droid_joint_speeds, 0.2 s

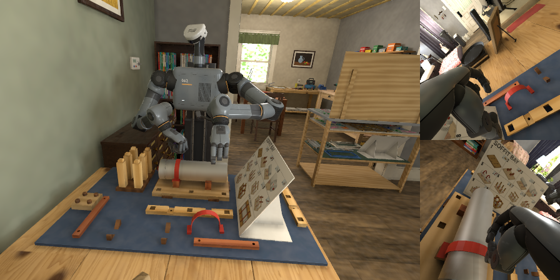R joints 9 26 -29 129 49 -87 -25, 417 -42 903, 0 0 -100, 22 97 0, 0, tips 16 40 107, 24 50 108, 6 44 69, -13 41 61. L joints 48 52 -53 111 36 -81 69, 620 145 980, -1 1 -100, -99 -11 1, 24, tips 17 -18 108, 26 -74 109, 6 -44 75, -13 -40 67. Torso joints 681. Base. Camera 1332 159 1322, -94 -5 -34, -7 100 5

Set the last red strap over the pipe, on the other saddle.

[0.00, 0.00, 0.00, 0.00, 0.00, 0.00, 0.00, 1.00, 0.000, 0.000, 0.000, 0.000, 0.000, 0.000, 0.000, 0.000, 0.000, 0.000, 0.000, 0.000, 0.13, -0.55, -0.24, -0.91, -0.29, 0.19, 0.20, 0.76, 0.000, -0.001, -0.002, 0.000, 0.007, -0.007, 0.000, 0.005, 0.000, 0.000, 0.000, 0.000, 0.000, 0.000, 0.000, 0.00]
